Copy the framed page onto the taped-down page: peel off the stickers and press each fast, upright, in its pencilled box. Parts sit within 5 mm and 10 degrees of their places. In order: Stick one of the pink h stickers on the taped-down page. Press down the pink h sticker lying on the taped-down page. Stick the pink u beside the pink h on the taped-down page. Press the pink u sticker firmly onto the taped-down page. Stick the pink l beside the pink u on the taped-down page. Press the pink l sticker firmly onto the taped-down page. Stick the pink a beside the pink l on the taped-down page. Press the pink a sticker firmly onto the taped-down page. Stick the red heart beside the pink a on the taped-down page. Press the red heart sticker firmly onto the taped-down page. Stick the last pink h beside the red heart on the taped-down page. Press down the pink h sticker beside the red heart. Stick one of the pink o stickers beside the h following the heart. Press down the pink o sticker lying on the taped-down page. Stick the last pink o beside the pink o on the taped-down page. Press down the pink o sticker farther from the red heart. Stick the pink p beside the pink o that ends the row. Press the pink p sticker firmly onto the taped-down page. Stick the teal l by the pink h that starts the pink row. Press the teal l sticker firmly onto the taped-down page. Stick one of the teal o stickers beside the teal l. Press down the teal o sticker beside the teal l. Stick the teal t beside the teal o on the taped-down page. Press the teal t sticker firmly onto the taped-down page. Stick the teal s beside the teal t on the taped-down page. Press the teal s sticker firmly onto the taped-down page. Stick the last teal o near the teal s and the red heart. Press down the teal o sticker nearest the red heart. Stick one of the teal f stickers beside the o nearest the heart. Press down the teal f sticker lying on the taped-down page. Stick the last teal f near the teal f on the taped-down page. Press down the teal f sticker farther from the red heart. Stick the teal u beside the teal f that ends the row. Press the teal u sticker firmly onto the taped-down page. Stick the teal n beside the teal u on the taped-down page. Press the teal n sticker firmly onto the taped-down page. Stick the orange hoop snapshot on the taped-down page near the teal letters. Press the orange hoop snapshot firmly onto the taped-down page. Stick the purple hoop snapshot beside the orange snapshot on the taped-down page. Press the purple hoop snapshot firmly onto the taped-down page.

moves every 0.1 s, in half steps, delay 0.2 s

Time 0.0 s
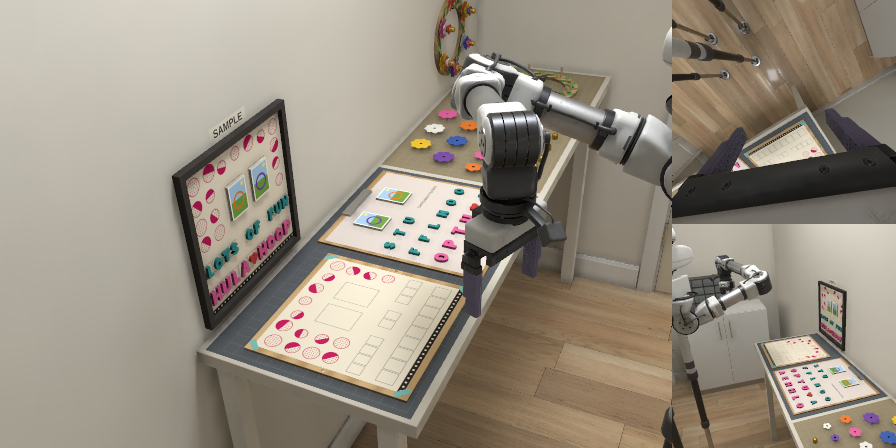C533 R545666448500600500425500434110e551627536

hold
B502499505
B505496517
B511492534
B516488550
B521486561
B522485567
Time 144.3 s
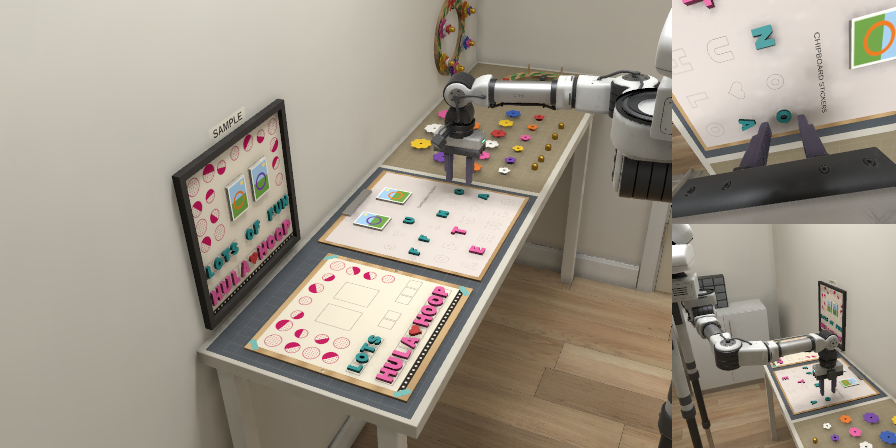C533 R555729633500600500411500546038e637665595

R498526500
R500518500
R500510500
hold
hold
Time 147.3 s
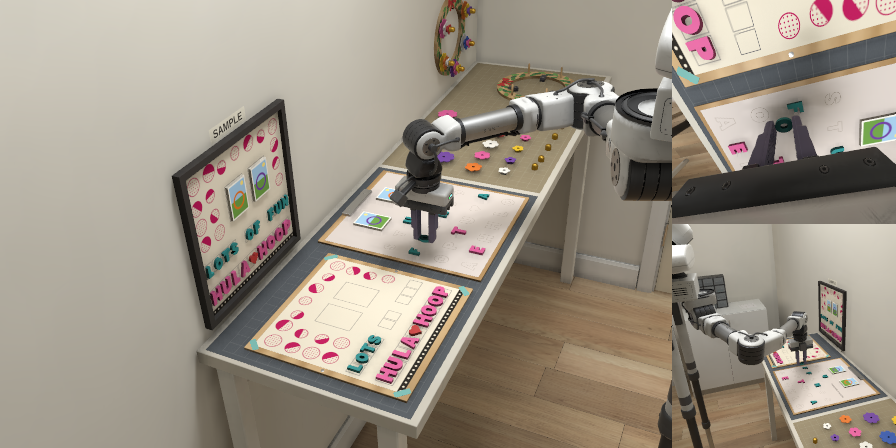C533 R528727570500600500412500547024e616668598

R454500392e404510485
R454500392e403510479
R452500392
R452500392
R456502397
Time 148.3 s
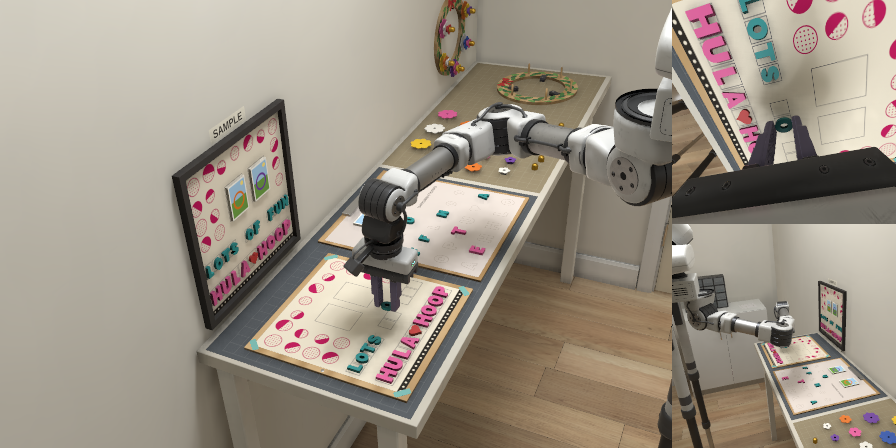C533 R506728519500600500412500547024e569672585

hold
hold
hold
R502516501
R502530501500498500500
R502532500
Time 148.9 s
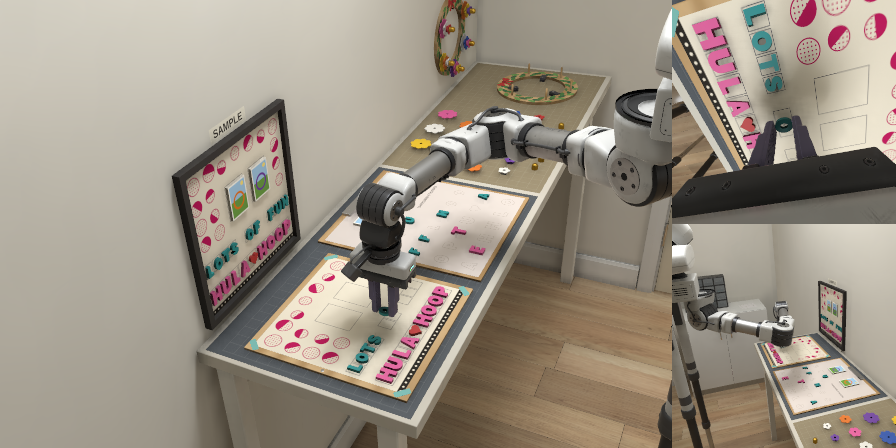C533 R505729517500600500412500547024e567673584

R502524500
R500516500
R500510500
R500506500
R500504500
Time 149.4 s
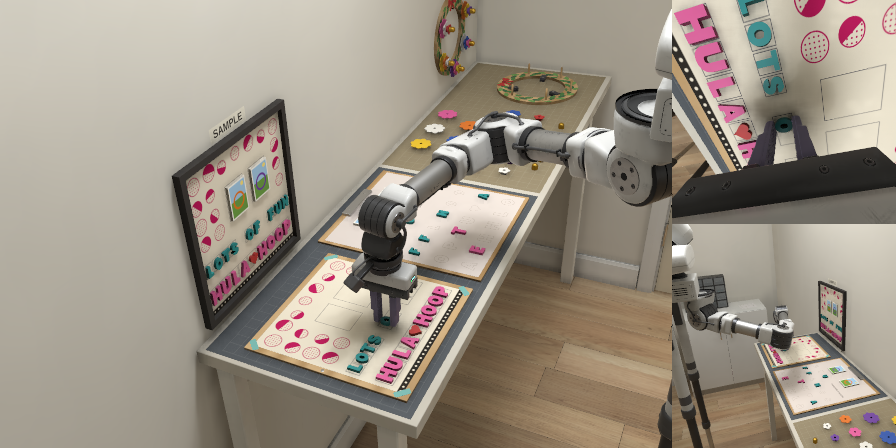C533 R506735517500600500411500546024e568676583

R500504500
R500504500502500500510
R500504500502500500509
R500504500500500500500
hold
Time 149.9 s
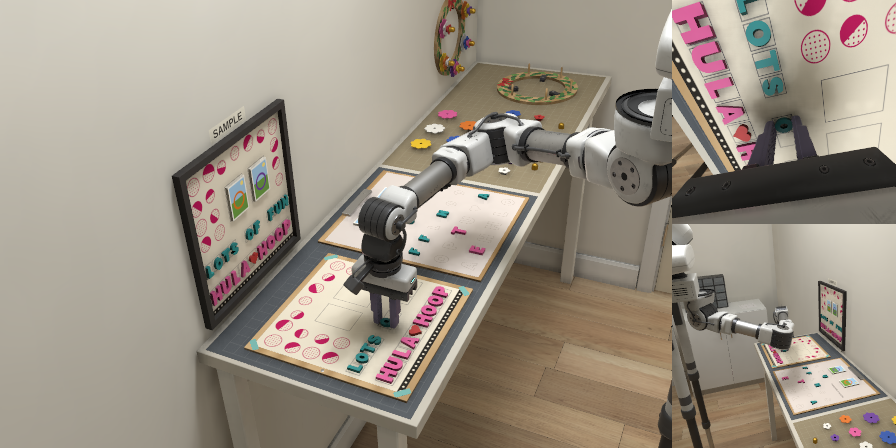C533 R506736517500600500411500546024e567676583

hold
R500500500
hold
R500490500
R500482500
hold
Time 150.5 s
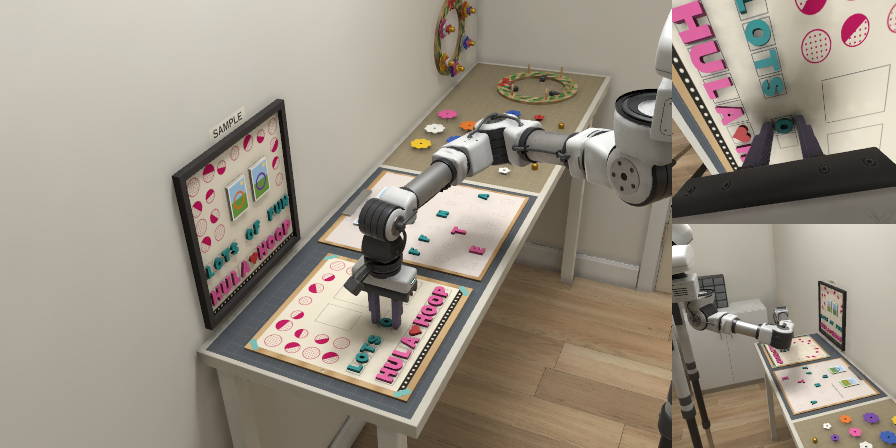C533 R506736517500600500411500546033e568676583

R500500500
R500504500
R500502500500500500480
hold
hold
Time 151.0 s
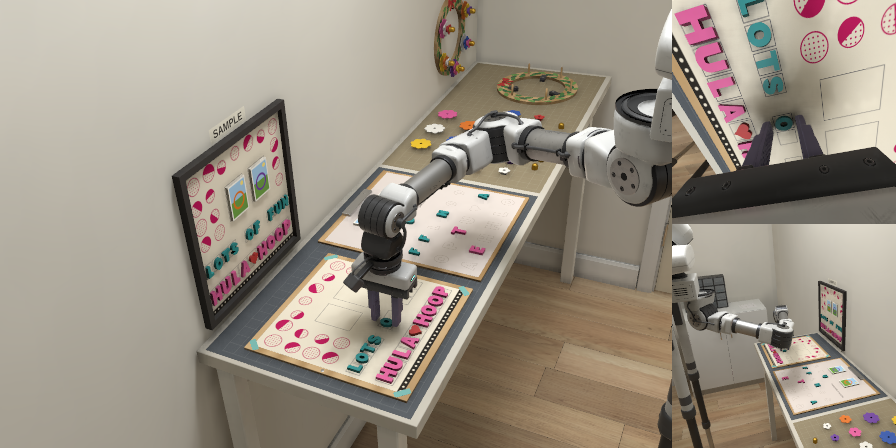C533 R506734517500600500411500546033e567675583

hold
hold
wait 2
R500502500
R500504500
R500504500
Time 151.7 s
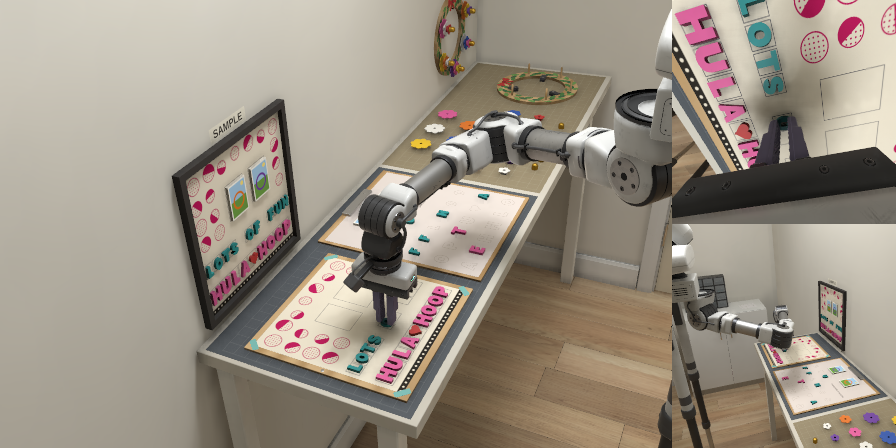C533 R506734517500600500411500546013e567675583

R500504500
hold
hold
R500506500
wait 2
R500496500
R500486502500500500526
R505472511
R508466527
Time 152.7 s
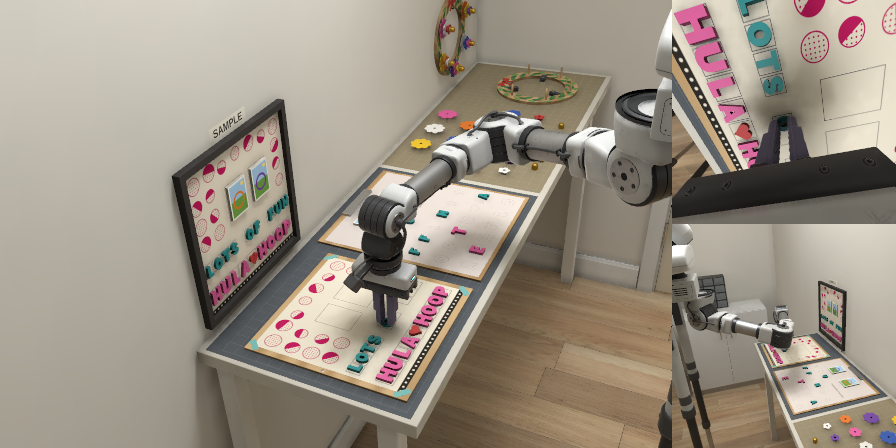C533 R506734517500600500411500546013e567676583

R516470552e541488525
R523478573e559490532
R527488590e576494536
R531496600
R534500603
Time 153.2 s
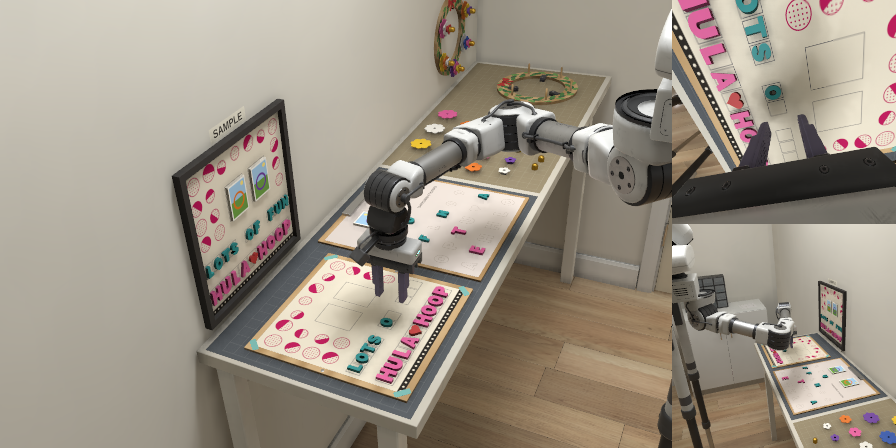C533 R510727529500600500411500546039e575672588

R532500603
R532500603
R532500603e575498513
R531502600
R527506588
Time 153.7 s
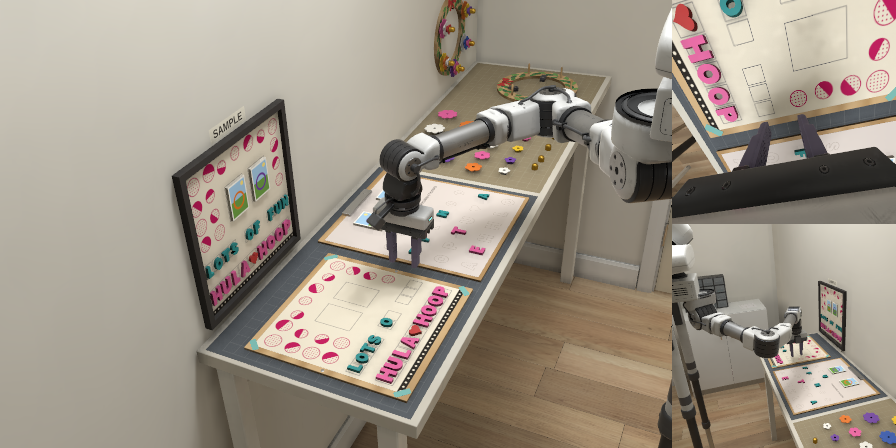C533 R518727555499600500411500546039e597670596

R522508567
R515506546
R507504523
hold
hold
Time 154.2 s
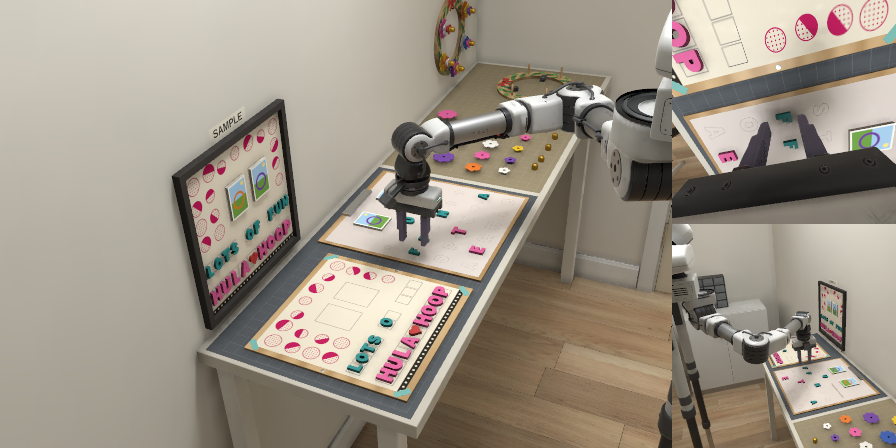C533 R523728574499600500411500546039e611669597

hold
R500516500
R500530500500500498500
R501532498
R501524498
R500516500
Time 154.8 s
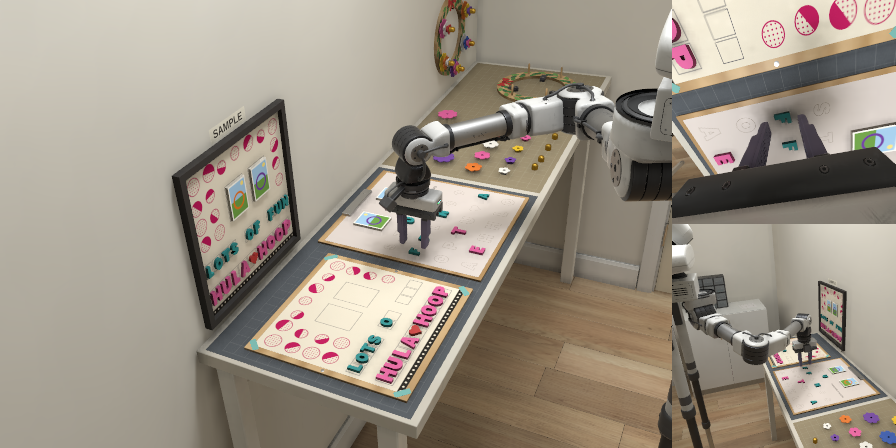C533 R523732574500600500411500546039e611670597

R500510500
hold
R500502500
hold
R500500500500500500480
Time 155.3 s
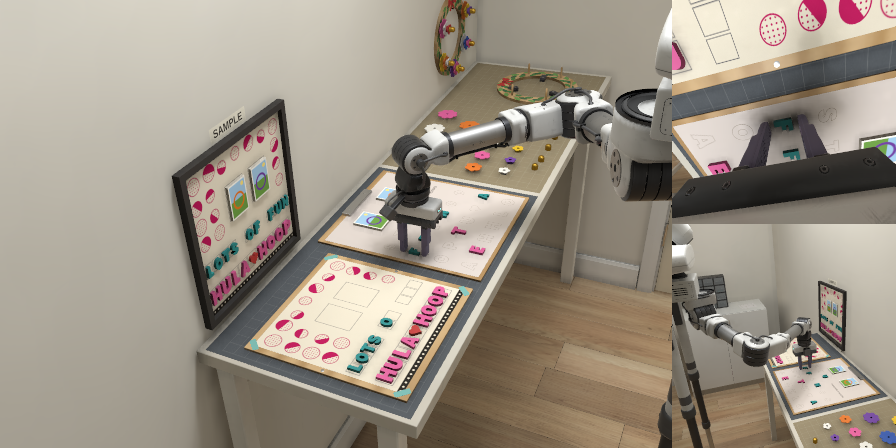C533 R524736573500600500411500546039e611672597

hold
R500500500
hold
hold
hold
R500494500
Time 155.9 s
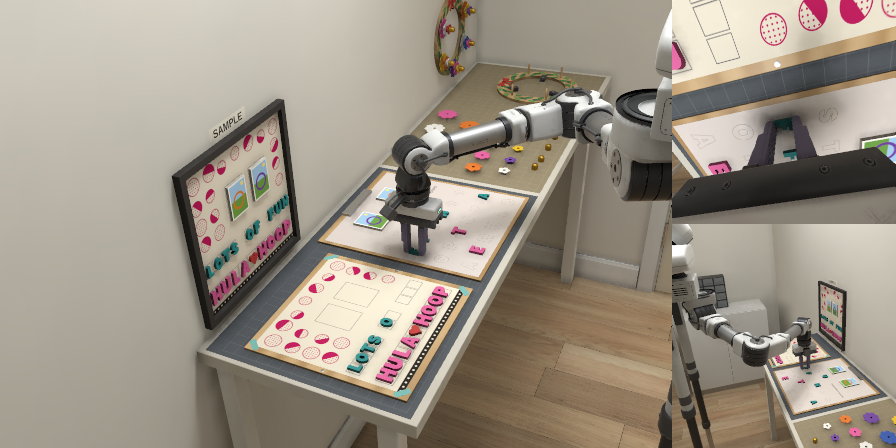C533 R524736574500600500411500546024e611672597

R500484500500500500493
R498474492500500500504
R493468479
R486468456
R478474431e456498498
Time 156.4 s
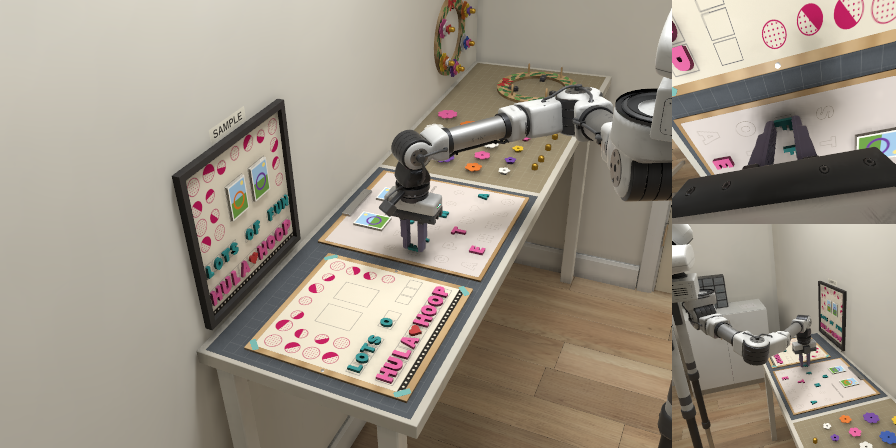C533 R523732573500600500411500546024e611671597

R473484410e441506493
R469494394e427510488
R468498388e418512482
R465500385
R466502389
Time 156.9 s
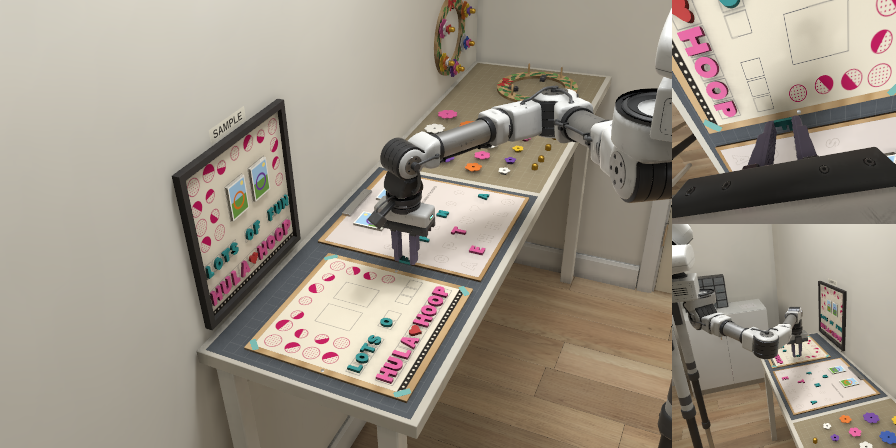C533 R517727552501600500411501546024e598670596

R470506396
R476508413
R481508437
R489506463
hold
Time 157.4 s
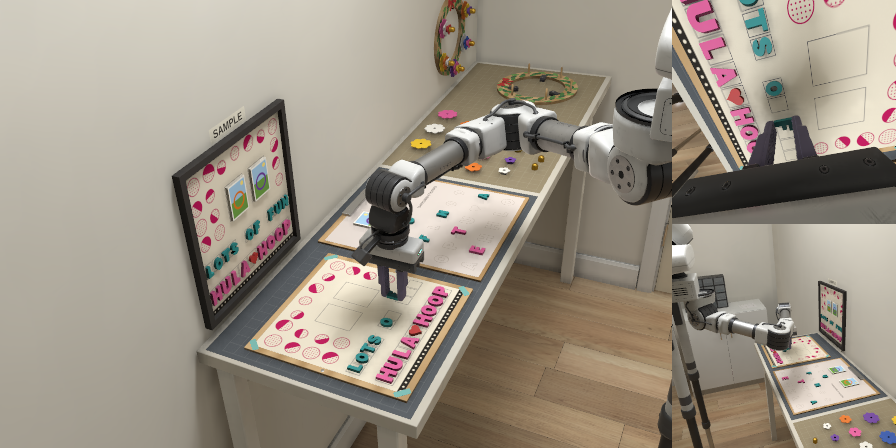C533 R510728526501600500411501546024e576672589

R499500496
R500500500
hold
R500508500
R500522500500500502500
R500530500
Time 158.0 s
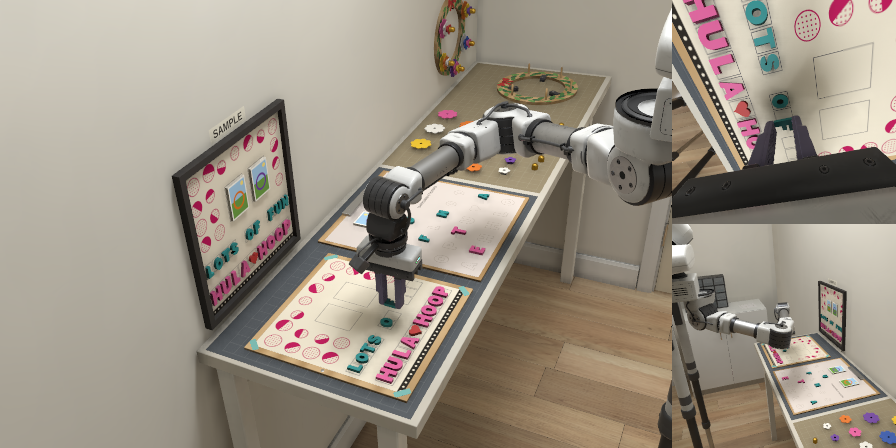C533 R509729523501600500411501546024e572673587

R500528500
R500520500
R500514500
R500508500
R500504500e499510496
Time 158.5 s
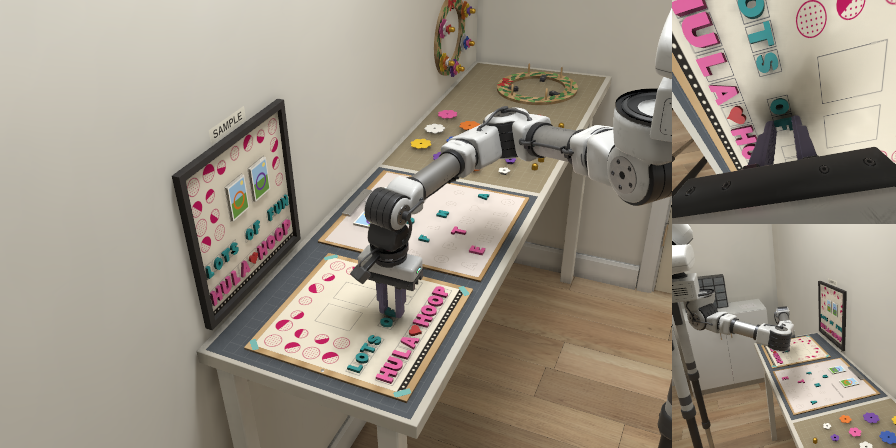C533 R509735522500600500411500546024e573675587

R500504500
hold
R500506500500500500510
R500506500502500500509
hold
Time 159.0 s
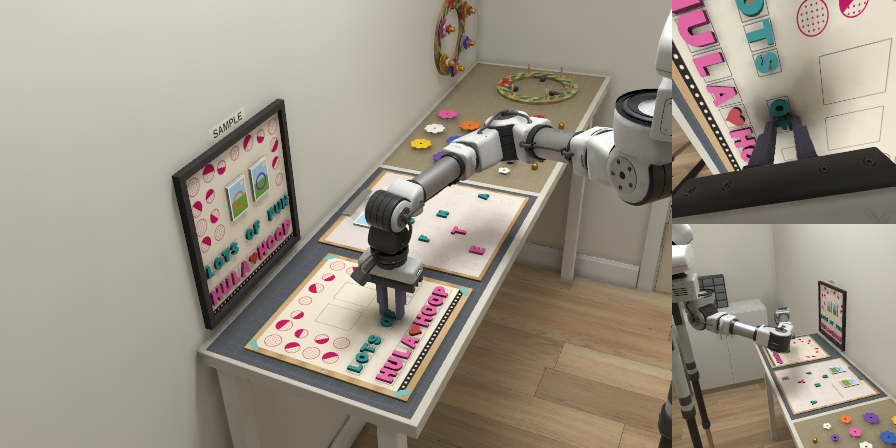C533 R509736523500600500411500546024e573677586

R500504500500500500500
hold
hold
R500496500
R500486500
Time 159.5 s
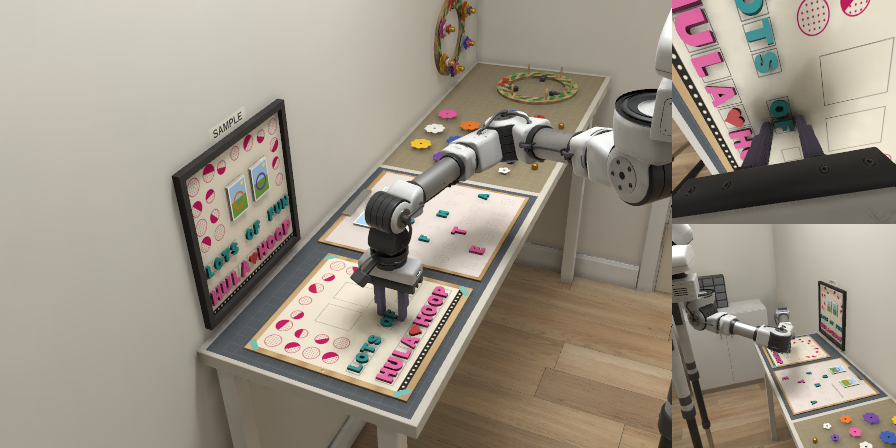C533 R509736522500600500411500546034e573677586

R500484500
R500494500
hold
R500502500500500500480
hold
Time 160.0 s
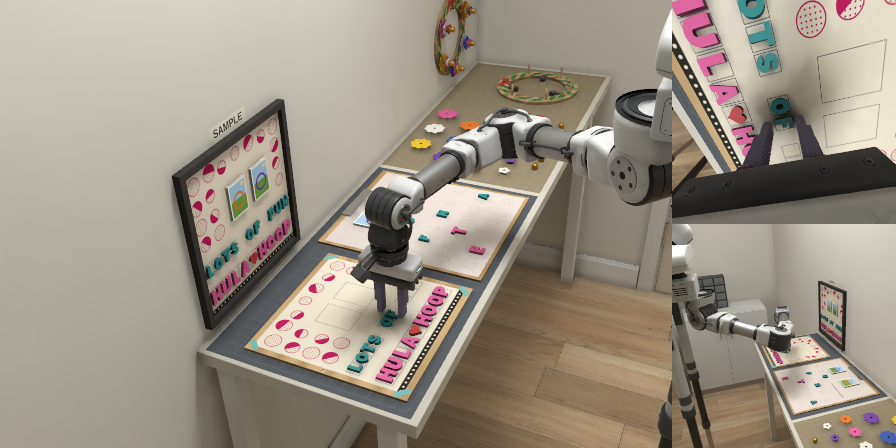C533 R509734522500600500411500546033e573676586

hold
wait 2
R500502500
R500504500
hold
R500504500
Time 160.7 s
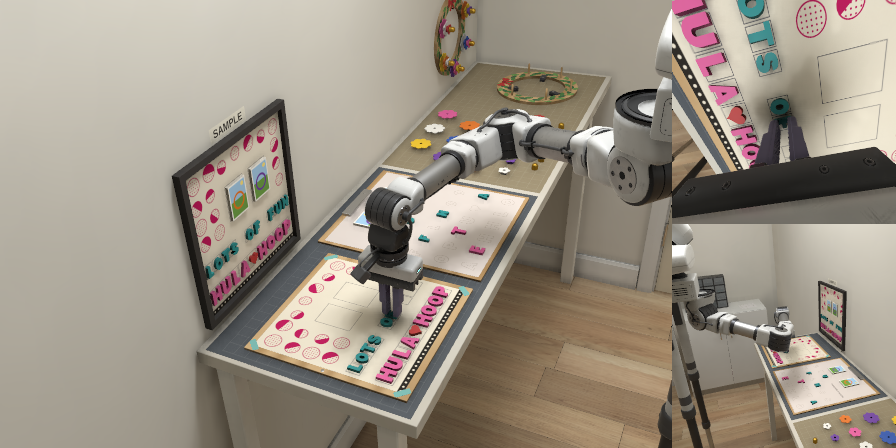C533 R509735522500600500411500546013e573676586

R500504500
R500506500
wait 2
R500496500
R500486502500500500526
R505474511
R510466524
R515470548
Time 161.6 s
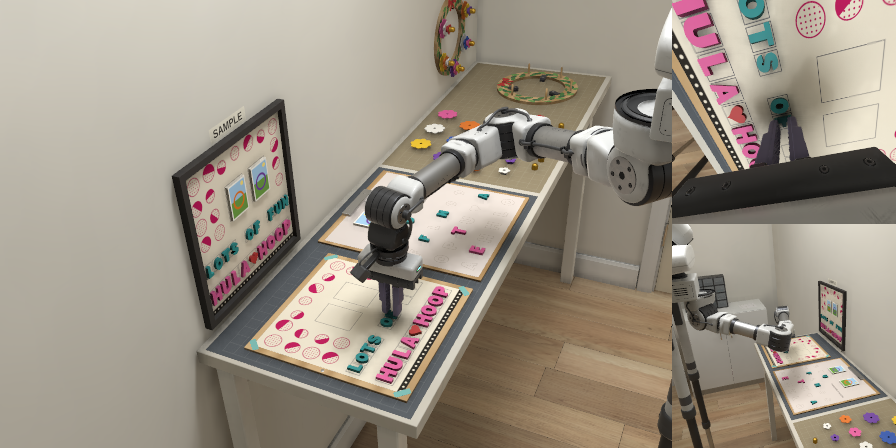C533 R509733523500600500411500546013e573675587

R522478569
R528488584e572494528
R531494591
R532500595
R533500597
